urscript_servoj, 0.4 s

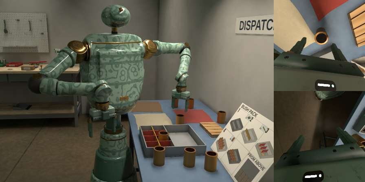R joints 53 55 -72 120 97 -106 96, 352 -238 156, 0 0 -100, 0 100 0, 110. L joints 40 94 -83 134 77 -67 -5, 207 391 129, -1 -1 -100, 95 30 -1, 85. Torso joints 480. Base. Camera 1352 -695 634, -81 53 -24, 54 84 1
servoj([0.9194, 0.9578, -1.2645, 2.0983, 1.6895, -1.8501, 1.6761]) # right
rq_move(0) # right
servoj([0.7002, 1.6415, -1.4474, 2.3381, 1.3383, -1.1676, -0.0802]) # left
rq_move(59) # left
set_torso([0.480])
set_base([0.000, 0.000, 0.0000])

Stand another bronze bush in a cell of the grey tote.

servoj([0.6646, 1.5726, -1.4735, 2.2473, 1.2720, -1.1105, -0.0934]) # left
rq_move(82) # left
set_base([0.000, 0.000, -0.0002])
